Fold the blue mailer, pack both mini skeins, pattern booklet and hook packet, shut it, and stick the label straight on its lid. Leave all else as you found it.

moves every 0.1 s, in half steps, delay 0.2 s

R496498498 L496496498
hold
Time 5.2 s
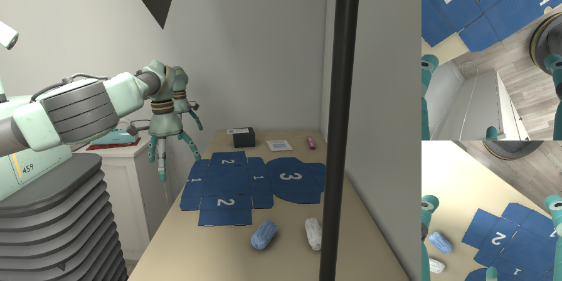C518 R464571424500600500513500599142t500418647i571541647m429541647e442516356 L462580537500600500487500401142t500582647i571459647m429459647e398541558

hold
hold
R499496498 L499498498
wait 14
B501503501
B505512504
B511524508
B517537512
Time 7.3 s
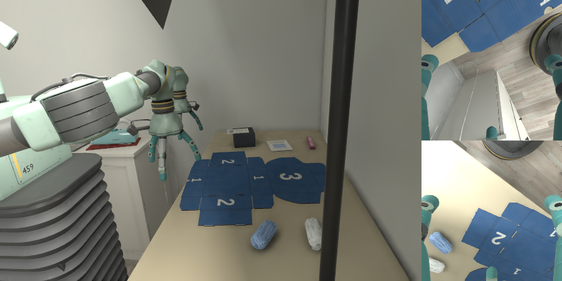C518 R464571424500600500513500599142t500418647i571541647m429541647e442516357 L462580537500600500487500401142t500582647i571459647m429459647e398541558

B521547515
B524556518
B526560519
R494496499 B526561520
B525559519
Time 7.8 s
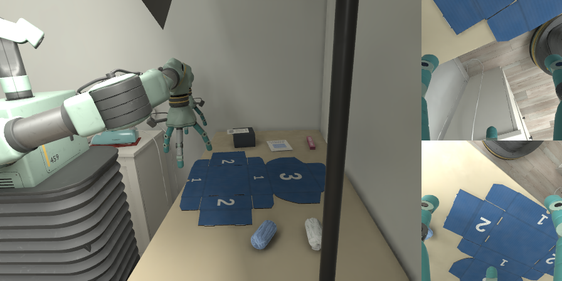C518 R474571446500600500508500600142t500418647i571541647m429541647e455516378 L468581558500600500492500400142t500582647i571459647m429459647e403541577

B523554518
B521547516
B517537513
B512526508
B506513504
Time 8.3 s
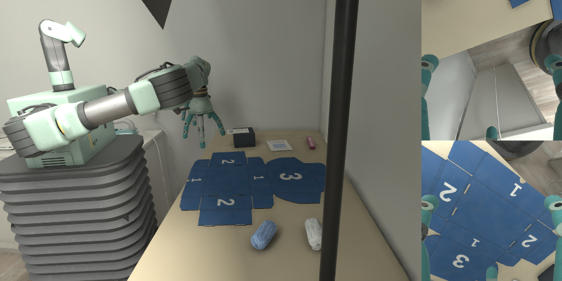C518 R487571481500600500502500600142t500418647i571541647m429541647e473516411 L474581593500600500498500400142t500582647i571459647m429459647e407541607

hold
hold
hold
L499500503
hold
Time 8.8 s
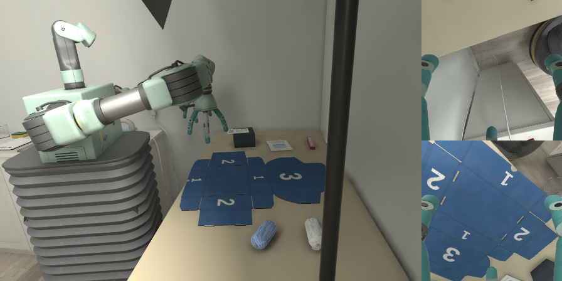C518 R490571488500600500501500600142t500418647i571541647m429541647e477516418 L474580600500600500499500400142t500582647i571459647m429459647e409541614

hold
hold
hold
R502506492499482498500t500502500i498499500m502499500 L506498487500494500500t500497500i498501500m502501500
R507516493501464497500t500511500i491495500m509495500 L519502478498488501500t500489500i490506500m510506500
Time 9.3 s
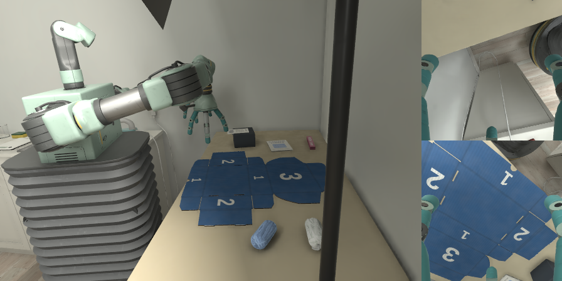C518 R490571489500600500501500600142t500418647i571541647m429541647e477516419 L475581601500600500500500400142t500582647i571459647m429459647e409541614

R513526491499442496500t500512500i490494500m510494500 L536506464497480502500t500488500i490506500m510506500
R517532489499430496500t500510500i491495500m509495500 L550508452494474502500t500490500i490506500m510506500e564516481
R517534486498424494500t500507499i491495499m509495499 L560510441494468502500t500493500i491505500m509505500e569510478
R518534483498422494500t500506500i491495500m509495500 L564510434492464503500t500494500i490506500m510506500e576504474
R516534485498422494500t500505500i491495500m509495500 L566510433492462503500t500495500i490505500m510505500e578506470
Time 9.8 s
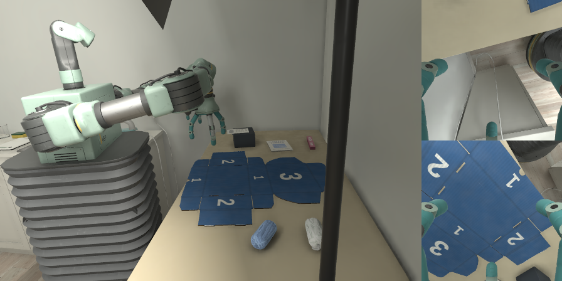C518 R492574488501600500476501597124t500430647i561535647m439535647e478522418 L479582596499600498508498400123t500570647i560465647m440465647e414543612

R517534486498422494500t500506500i490494500m510494500 L567510431492462503500t500494500i491505500m509505500e576512466
R517536486498422494500t500507500i490494500m510494500 L566512433492462503500t500493500i490506500m510506500e577512464
R517536486498422494500t500508500i490494500m510494500 L567512431494462502500t500492500i490506500m510506500e573516461
R517536486498422494500t500508500i490494498m510494498 L567512431494460502500t500492500i490506498m510506498e575516458
R519534485498422494500t500508500i490494494m510494494 L567512431494460502500t500492500i490506493m510506493e574522453
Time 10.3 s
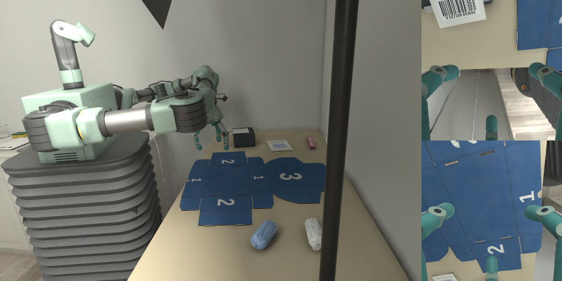C518 R496581485505600500430503572096t500440647i547527647m453527647e479535417 L492584583498600492533494406096t500560647i547473647m453473647e428545607

R519534485498420494500t500508500i490494490m510494490 L568510433492462503500t500492499i490506489m510506489e575516450
R518534483498420494500t500508500i489494488m511494488 L567510431492462503500t500492500i490506488m510506488e569514449
R516536485498420494500t500512494i496498494m504498494 L567512431492462503500t500488494i496502494m504502494e570510446
R516536485498422494500t500512491i496498495m504498495 L566512433492462503500t500488491i497502496m503502496e566514444
R517536486500422493500t500511489 L566512433492462503500t500489488e566518440
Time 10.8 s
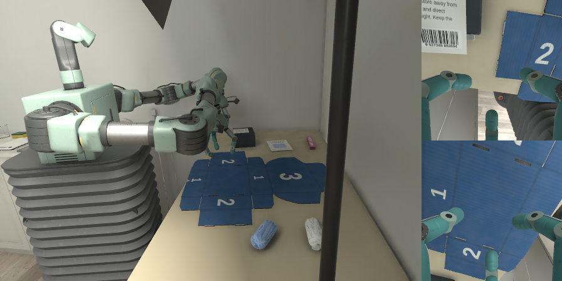C518 R500589483508600503404507526063t500452647i531518637m469518637e479549415 L506587570498599487556490418062t500548646i530483637m470483637e442548598

R519536485500422493500t500509494i497498498m503498498e484566498 L566512433492462503500t500491494i497502498m503502498
R519534485498422494500t500508500i491495496m509495496 L567512431494462502500t500492500i491505495m509505495e561512436
R519534485497422492500t500499501i501500500m499500500 L567512431494462502500t500501502i500500499m500500499e560506434
R517534486498422494500t500500496i501501500m499501500e484548498 L567510431494462502500t500500497i501499501m499499501
R517536486498420494500t500498497i504502502m496502502e483548499 L566510433493460500500t500502496i504497502m496497502
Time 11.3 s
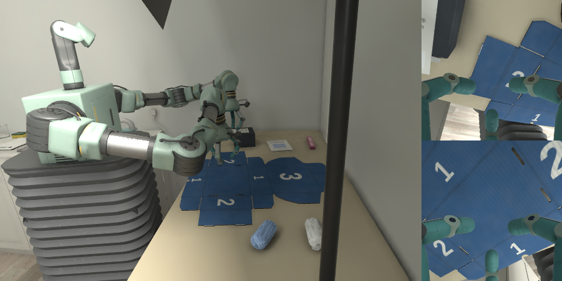C518 R504596480509599507404511473043t500469636i525514632m475514632e476563414 L520590557500598482576488436043t500531636i525486632m475486632e454550587

R517546486498422494500t500501498i502501501m498501501 L566512433493460500500t500499497
R517560486498428494500t500501498 L566514433492462503500t500500498e547504423
R511578491499446496500t500501498 L561524436492464503500e549506422
R506588494499468496500 L553532443494468502500e542508429
R499582496 L541548456496476501500
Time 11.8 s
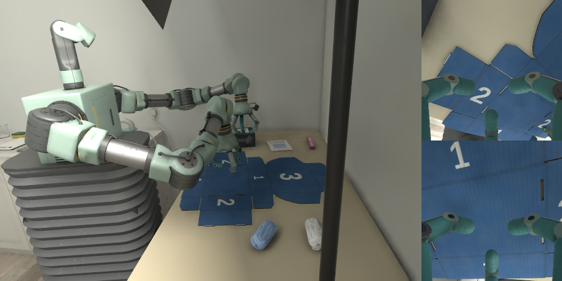C518 R508605478508599510431513429046t500468634i526515633m474515633e472573414 L533593544504597477590487459046t500531633i526484632m474484632e464552574

R498568497 L526560471497484499500
R497550499 L513568484
R497542499 L504570492
R497538499500500500500 L499560498
R496546498 L499550498
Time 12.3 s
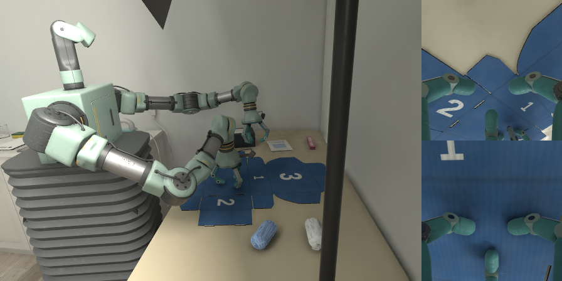C518 R509620477508599511442514419045t500469632i526515632m474515632e465586417 L542603536506597475596487474046t500531632i526484632m474484632e469555564

R499546498i500501503
Rm499501505 L502518499
Ri502503506m498502507
Ri503503507m498502508
Ri503503508m498502509
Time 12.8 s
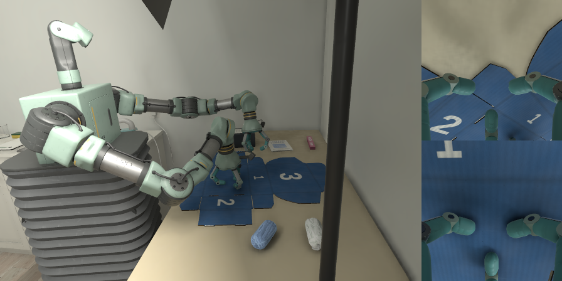C518 R509621477509599511443514419044t500469632i525514628m474515627e465587418 L541612535507597475596487475046t500531632i526484632m474484632e469560562

Ri504504509m498502510
Ri505504510m498501511
Rm498501511 L502498499
R495544496i506504510 L504498499
Ri507504509m497501510
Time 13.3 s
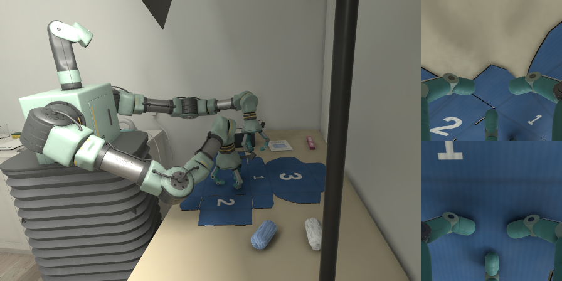C518 R509621477508599511443513419045t500469632i524515629m473516629e465586419 L541612535507597475596487475046t500531632i526484632m474484632e469561562

Ri508505509m497501510
Ri508505509m496502510
Ri509506510m496502511
hold
Ri510506509m495502510
Ri510507509 L503508501
Ri511507509 L504524499501498502500
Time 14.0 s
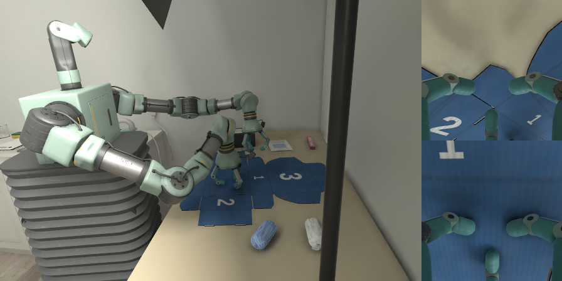C518 R509620478508599511443513419044t500469632i525514632m475516631e465586419 L542612535507597475596487475046t500531632i526484632m474484632e469560561

Rm494502510 L504536499
Ri512508509 L503542498
Rm493502510 L502536496
Ri513508509 L503528493498500501500
Rm492501510 L501518487
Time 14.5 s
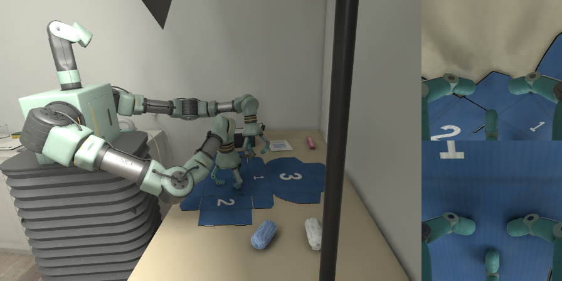C518 R509620478508599511443514419044t500469632i525515632m475516631e465586419 L542617535507597475596487475046t500531632i526484632m474484632e470562560

R498550497i514508509 L501510480
R497550499i514509509m491501510 L499504477
L501502480497500499500i501500501
R498550501i515509509m490501510
hold
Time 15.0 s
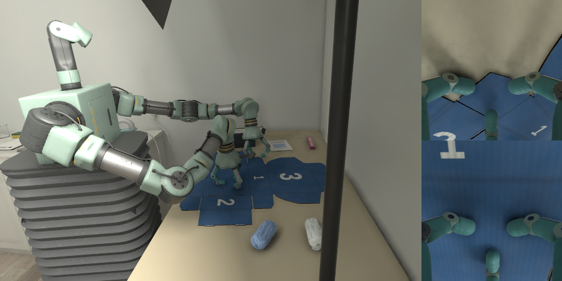C518 R509620478508599511443513419044t500469632i525515632m475516631e465586419 L542619533506597475596487476047t500531632i528484632m474484632e470564558

Rm489500510 L502506492i497501500
Rm488499510 Li496501500
R498550497i515507509 Li495501500
Rm487498510 Li494501500
hold
Rm486497509 L501504494493500500500i493501500
Ri516506509m485497509 L501500494489500498500
L501496494486500497500i492502499
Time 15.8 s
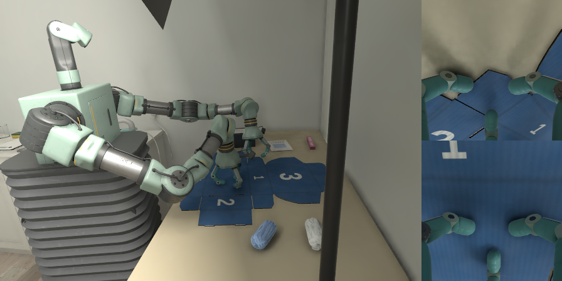C518 R509620478508599510443513419045t500469632i526516632m476517631e466586419 L542619532507596474596487476048t500531632i530484633m474484632e469564559

Rm484496509 L501494494486500497500
Ri517506509 L501488494486500497500i491502498
L502480492487500499500i490502498
Ri518506509m484495509 L502474489494500499500
L501472487501500502500i489502497
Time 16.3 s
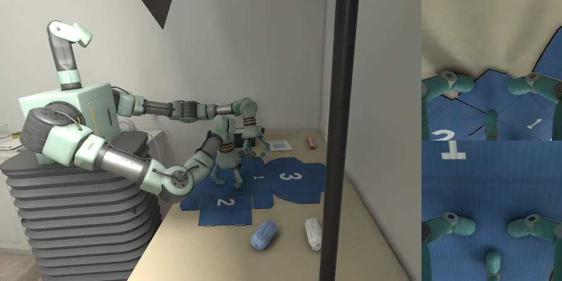C518 R509620478508599510443513419045t500469632i525516632m475517631e466586419 L542618533509594468596483477048t500531632i530484634m474484632e468565561

Rm483495509 L502472484
Ri519505509m483494509 L502472482i488502496
L501472480
L501470476i488503496e504496492
Ri520505509m482494509 L500466467504500502500i488503496e510490486
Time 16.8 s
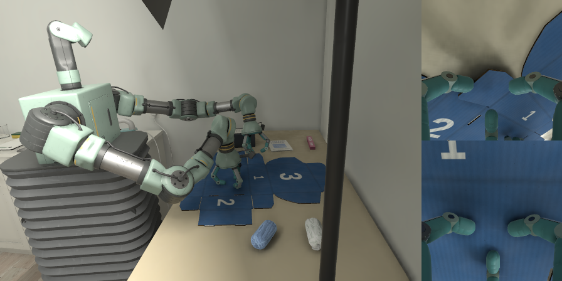C518 R509620478508599510443513419045t500469632i525516631m474517631e466586419 L542613532509594468596483477048t500531632i529484634m474484632e468563562

R498548497 L499462455509500503500e514484478
R497548495m482493509 L499460441513502506500e520468472
Ri521506509m481493509 L499464429516502506500e523464466
Ri521506509 L499472422514500507500i496500501e526462459
Ri521507509 L497482420513500506500i500499503e523472456
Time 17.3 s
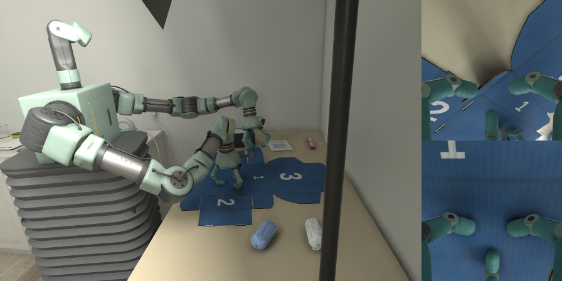C518 R509621478508599510443513419044t500469632i525515631m475516631e465586419 L541605527508596472596485476042t500532632i522486629m474484632e470559560

Rm482498509 L497492420512500504500i503498505e520486451
R498546497 L497502423512500504500i506498505e521486448
Rm484503509 L497514430512500504500i507497505e517490450
Ri522508510m486506510 L498522439512500504500i509497505
Rm487508510 L497530449i510497505
